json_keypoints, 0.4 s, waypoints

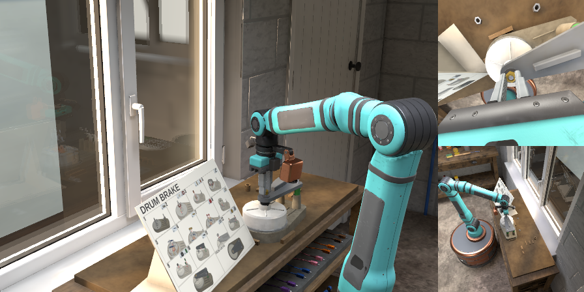R 450 -192 879, 0 0 -100, -13 -99 0, 18. Base. Camera -387 1252 1564, 55 -78 -31, -82 -58 1
{"arm": {"points": [450.7, -191.8, 999.1, 452.9, -173.4, 879.0, 448.0, -211.2, 879.2]}, "base": [0.0, 0.0, 0.000]}

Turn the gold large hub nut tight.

{"arm": {"points": [450.3, -192.0, 999.0, 432.9, -172.5, 878.9, 467.7, -212.5, 879.1]}, "base": [0.0, 0.4, 0.000]}
